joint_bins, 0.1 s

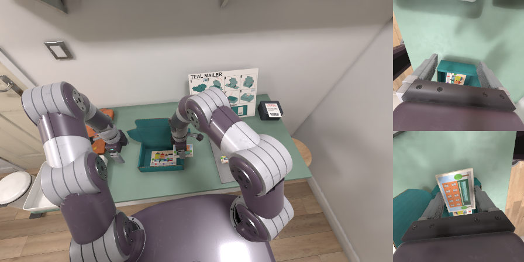R joints -26 27 46 76 -1 31 -56, 423 -13 113, 0 -1 -100, -99 12 0, 71. L joints 12 49 0 107 0 24 -110, 457 276 124, 0 0 -100, 99 -13 0, 94. Torso joints 755. Base. Head -10 54. Camera 15 -11 841, 57 -10 -81, -17 -98 0

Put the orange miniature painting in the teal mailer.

120 140 121 116 128 135 136 166 128 128 128 128 128 128 128 255 128 128 128 128 128 128
